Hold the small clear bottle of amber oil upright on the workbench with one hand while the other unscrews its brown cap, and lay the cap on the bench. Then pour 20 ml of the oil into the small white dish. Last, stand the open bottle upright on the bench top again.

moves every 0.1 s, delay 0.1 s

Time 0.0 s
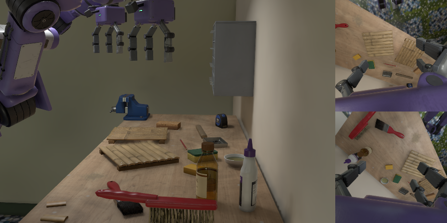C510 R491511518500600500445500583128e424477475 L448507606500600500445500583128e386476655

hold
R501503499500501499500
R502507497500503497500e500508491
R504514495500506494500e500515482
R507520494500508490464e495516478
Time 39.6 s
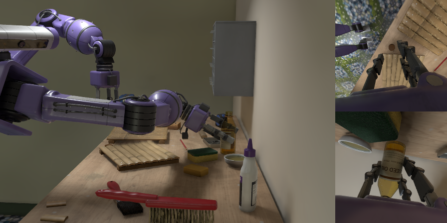C510 R556583593587547484518500598052e479550521 L440565619500600500575500566046e375477666

R499505500
hold
R500500500500500500500
hold
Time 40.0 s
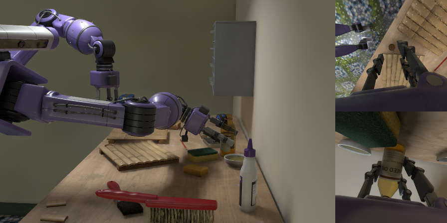C510 R556585593587547484518500598052e479551522 L439565619500600500575500566046e375477666

hold
hold
R500501500500500500538
hold
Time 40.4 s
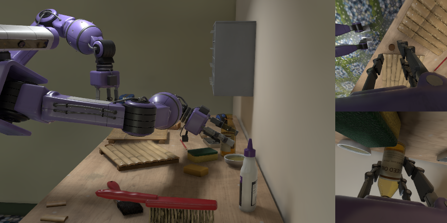C510 R556585593587547484518500598052e479551522 L439565619500600500575500566046e375477666

hold
hold
hold
hold
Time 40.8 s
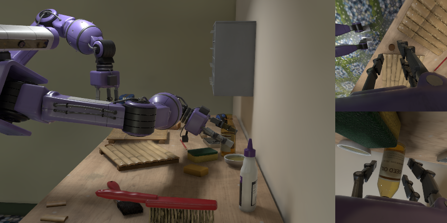C510 R556585593587547484518500598091e479551522 L440565619500600500575500566046e375477666

hold
hold
R497497501
R492492502e501492500
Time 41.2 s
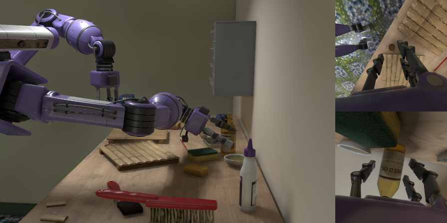C510 R556585593587547484518500598090e479551522 L440565619500600500575500566046e375477666

R485484503e501490498
R478477503e501490498
R474473504
R473472504
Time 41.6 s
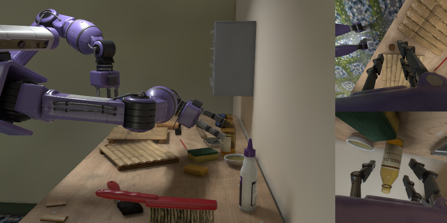C510 R548577594587547485518500598090e479548521 L439565619500600500575500566046e375477666

R476475504
R480479504
R485485503
R490489502
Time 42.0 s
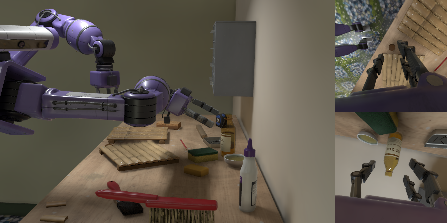C510 R538567596587547485518500598090e480544521 L439565619500600500575500566046e375477666

R495494501
R498498501
hold
hold
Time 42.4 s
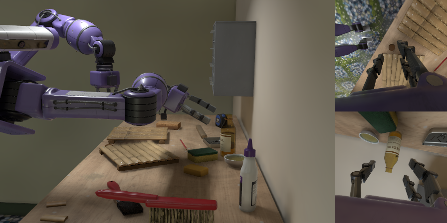C510 R536565596587547484518500598090e480543522 L439565619500600500575500566046e375477666

hold
hold
hold
hold
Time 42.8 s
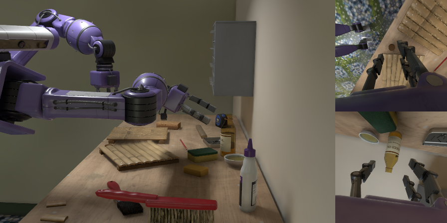C510 R536565596587547484518500598090e480543522 L439565619500600500575500566046e375477666

hold
hold
hold
hold
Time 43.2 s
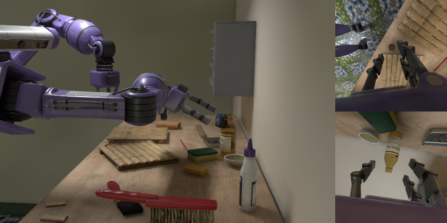C510 R536565596587547484518500598090e480543522 L439565619500600500575500566046e375477666

hold
hold
hold
hold
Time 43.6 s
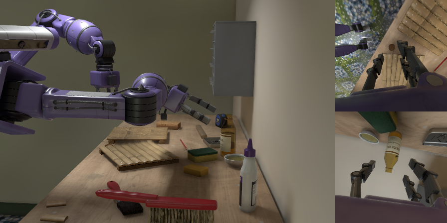C510 R536565596587547484518500598090e480543522 L439565619500600500575500566046e375477666

hold
hold
hold
hold
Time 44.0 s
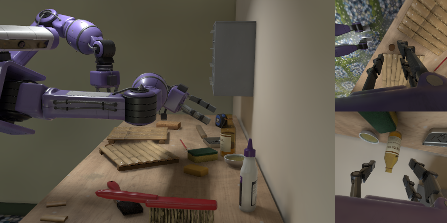C510 R536565596587547484518500598090e480543522 L439565619500600500575500566046e375477666

done
